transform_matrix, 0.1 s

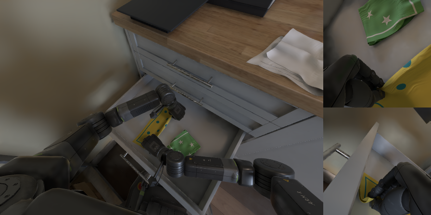R 297 163 506, 15 30 -94, 43 83 34, 0, tips 13 37 125, 24 46 124, 4 48 126, -12 47 122, -27 49 110. L 496 65 506, 30 24 -92, 36 87 34, 0, tips 15 -39 125, 24 -49 125, 4 -49 126, -12 -47 122, -28 -49 109. Base. Head 14 46. Camera 210 20 1154, 44 17 -88, 23 -97 -7
right matrix: -0.888 0.433 0.152 0.297 0.459 0.834 0.305 0.163 0.005 0.341 -0.940 0.506; gripper: 0.000; thumb: 0.013 0.037 0.125; index: 0.024 0.046 0.124; middle: 0.004 0.048 0.126; ring: -0.012 0.047 0.122; little: -0.027 0.049 0.110
left matrix: -0.882 0.364 0.299 0.496 0.438 0.867 0.236 0.065 -0.174 0.339 -0.925 0.506; gripper: 0.000; thumb: 0.015 -0.039 0.125; index: 0.024 -0.049 0.125; middle: 0.004 -0.049 0.126; ring: -0.012 -0.047 0.122; little: -0.028 -0.049 0.109
base: 0.000 0.000 0.000
head: 0.244 0.804

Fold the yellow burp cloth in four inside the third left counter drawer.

right matrix: -0.892 0.426 0.149 0.293 0.452 0.839 0.305 0.156 0.005 0.339 -0.941 0.501; thumb: 0.018 0.062 0.115; index: 0.019 0.035 0.120; middle: 0.005 0.041 0.122; little: -0.027 0.050 0.110
left matrix: -0.882 0.364 0.300 0.492 0.438 0.869 0.231 0.057 -0.176 0.335 -0.926 0.501; thumb: 0.017 -0.064 0.115; index: 0.019 -0.036 0.120; middle: 0.005 -0.043 0.122
